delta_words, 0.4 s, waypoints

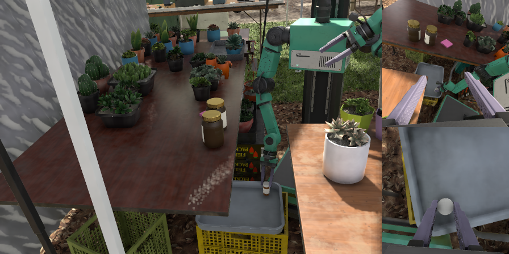R 284 1102 1395, -17 93 -32, -89 0 47, 32. L 488 418 1287, -77 59 24, 4 -33 94, 80. Camera 1443, -5 47 88, 100 10 0

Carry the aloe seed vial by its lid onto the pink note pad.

R right 8 up 112 near 94 ccw 7 close 32 L right 0
